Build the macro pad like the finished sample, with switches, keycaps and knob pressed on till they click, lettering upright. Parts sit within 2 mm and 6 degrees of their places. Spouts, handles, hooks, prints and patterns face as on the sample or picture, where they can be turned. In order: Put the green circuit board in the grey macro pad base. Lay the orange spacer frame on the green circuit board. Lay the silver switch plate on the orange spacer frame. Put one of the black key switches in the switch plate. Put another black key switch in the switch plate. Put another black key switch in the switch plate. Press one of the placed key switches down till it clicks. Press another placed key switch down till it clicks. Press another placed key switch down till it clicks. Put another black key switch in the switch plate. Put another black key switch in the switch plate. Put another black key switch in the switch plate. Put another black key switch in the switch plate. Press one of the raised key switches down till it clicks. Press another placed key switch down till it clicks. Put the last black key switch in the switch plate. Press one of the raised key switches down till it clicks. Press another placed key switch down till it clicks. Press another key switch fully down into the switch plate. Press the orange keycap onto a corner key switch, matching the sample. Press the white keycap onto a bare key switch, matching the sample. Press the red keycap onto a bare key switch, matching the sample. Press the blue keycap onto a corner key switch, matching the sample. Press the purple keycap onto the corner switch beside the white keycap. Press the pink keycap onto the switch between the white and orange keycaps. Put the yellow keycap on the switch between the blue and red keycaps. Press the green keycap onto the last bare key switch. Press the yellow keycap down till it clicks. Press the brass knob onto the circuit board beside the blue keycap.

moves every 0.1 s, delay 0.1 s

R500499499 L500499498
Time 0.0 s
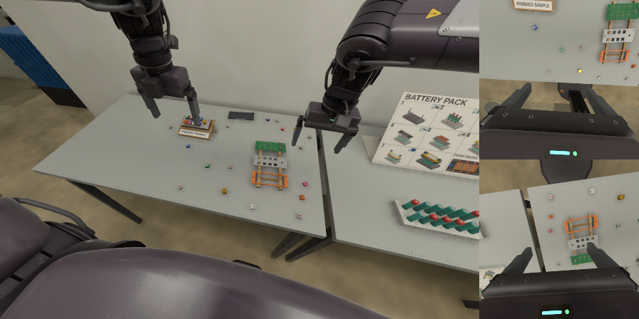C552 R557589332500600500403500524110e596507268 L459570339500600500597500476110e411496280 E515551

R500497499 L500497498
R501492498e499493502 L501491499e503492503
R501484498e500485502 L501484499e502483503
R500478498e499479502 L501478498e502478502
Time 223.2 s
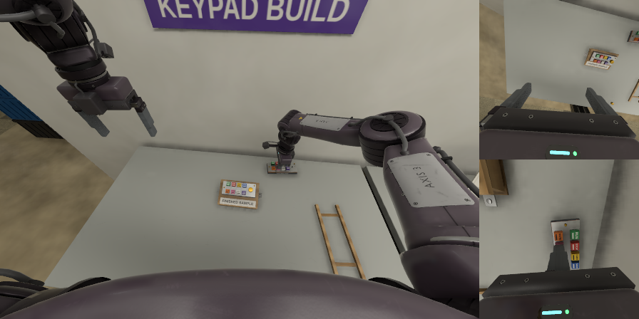C552 R551665368500600500500500600000e578558308 L433570324500600500600500501110e401496255 E500551

R500511499
R500513499
R500514499
hold
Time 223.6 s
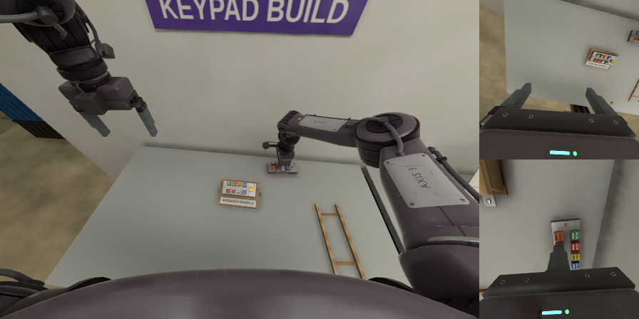C552 R552666369500600501500499600000e577559310 L434570325500600500600500501110e402496257 E500551

R500506499
R500495499
R504492504
R510493511
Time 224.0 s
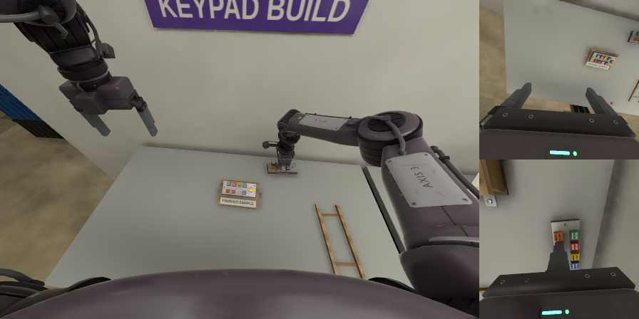C552 R551664368500600500499500600000e577558308 L433570325500600499600500501110e402496255 E500551

R513497513
R514499514
R510502511
R504506504
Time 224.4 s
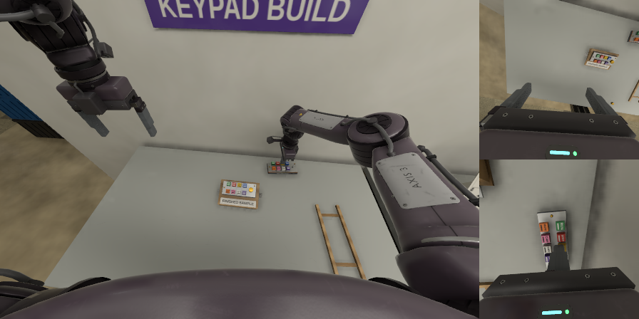C552 R557664375500600500500500600000e574559309 L434570324500600500600500501110e402496255 E500551

R501509499
R501509498
R501512498
R501514498
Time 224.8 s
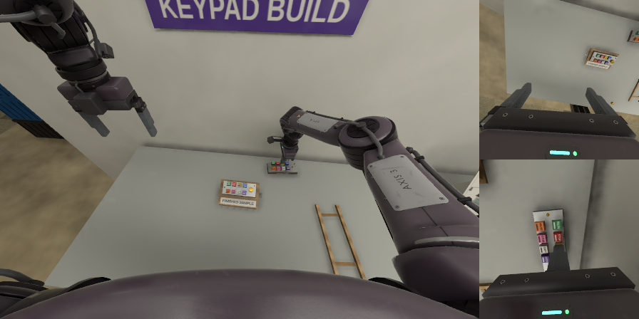C552 R557665377500600500500500600000e571562310 L434570325500600500600500501110e402496256 E500551

R501515498
hold
R501506498
R501495498
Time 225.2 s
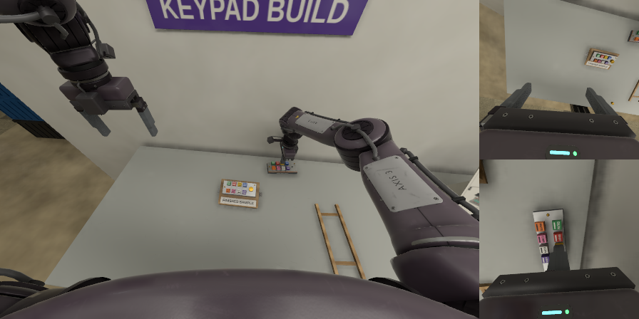C552 R557666378500600500500500600000e569563311 L434570326500600500600500501110e403496258 E500551

R501491498
hold
hold
hold
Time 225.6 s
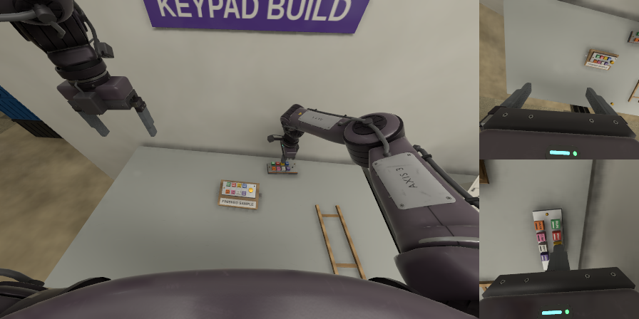C552 R557663376500600500499500600000e572560308 L433570324500600499600500501110e402496254 E500551

hold
hold
hold
R501501499
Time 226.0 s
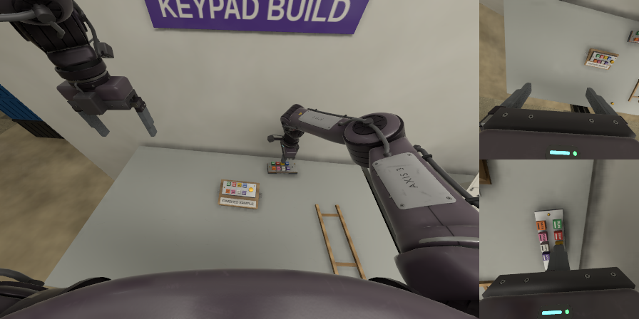C552 R557663376500600500499500600000e572560309 L434570324500600500600500501110e402496255 E500551

R501500499
hold
hold
hold
